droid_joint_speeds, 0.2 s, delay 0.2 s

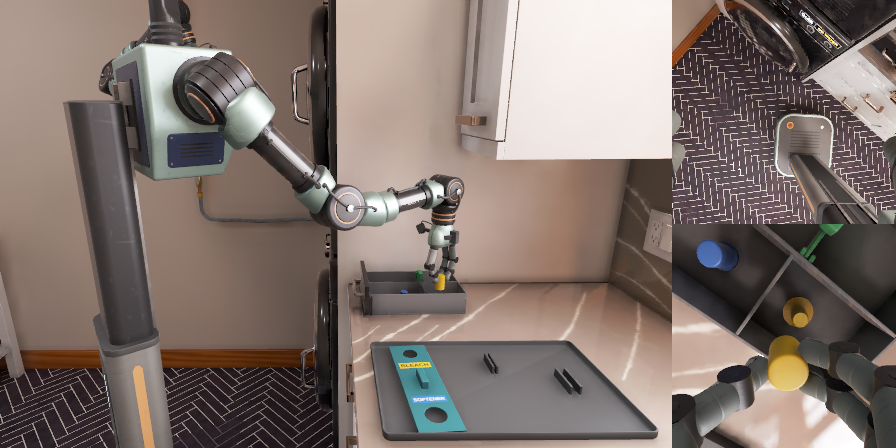R joints 37 8 59 7 -96 -9, 603 -312 104, 0 0 -100, 100 9 0, 16, tips 0 -17 145, 12 17 146, -12 16 146. L joints 65 99 143 -44 106 -29, 238 306 574, 32 -8 -94, 2 -100 9, 126, tips 0 75 145, 12 -74 147, -12 -74 147. Torso joints 931. Base. Camera -215 -979 536, 56 78 -27, 81 -59 -1

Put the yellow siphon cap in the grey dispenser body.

[0.13, -0.05, -0.28, 0.03, 0.14, 0.00, 0.99, 0.000, 0.000, 0.000, 0.000, 0.000, 0.000, 0.000, 0.000, 0.000, 0.00, -0.02, 0.00, -0.01, 0.01, 0.01, 0.00, 0.000, 0.000, 0.000, 0.000, 0.000, 0.000, 0.000, 0.000, 0.000, 0.000, 0.000, 0.000, 0.00]
